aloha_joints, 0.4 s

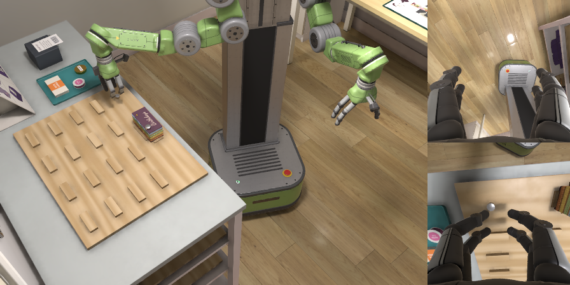R joints 95 -17 81 39 132 132 14, 46 -618 79, 0 1 -100, 92 40 0, 31, tips 18 -24 147, 18 24 147, -18 23 147, -18 -23 147. L joints 7 -35 69 83 75 -164 158, 394 234 98, 0 0 -100, 0 -100 0, 126, tips 18 74 147, 18 -74 147, -18 -74 147, -18 74 147. Torso joints 708. Base. Camera 1410 -466 1285, -64 11 -76, 20 98 -2
[0.120, -0.604, 1.209, 1.457, 1.305, -2.870, 2.755, 1.00, 0.018, 0.074, 0.147, 0.018, -0.074, 0.147, -0.018, -0.074, 0.147, -0.018, 0.074, 0.147, 1.653, -0.294, 1.420, 0.689, 2.304, 2.296, 0.238, 0.25, 0.018, -0.024, 0.147, 0.018, 0.024, 0.147, -0.018, 0.023, 0.147, -0.018, -0.023, 0.147, 0.708, 0.000, 0.000, 0.000]

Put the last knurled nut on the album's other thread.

[0.119, -0.604, 1.209, 1.457, 1.304, -2.870, 2.755, 1.00, 0.018, 0.074, 0.147, 0.018, -0.074, 0.147, -0.018, -0.074, 0.147, -0.018, 0.074, 0.147, 1.681, -0.248, 1.342, 0.654, 2.374, 2.174, 0.037, 0.25, 0.018, -0.024, 0.147, 0.018, 0.023, 0.147, -0.018, 0.024, 0.147, -0.018, -0.023, 0.147, 0.708, 0.000, 0.000, 0.000]
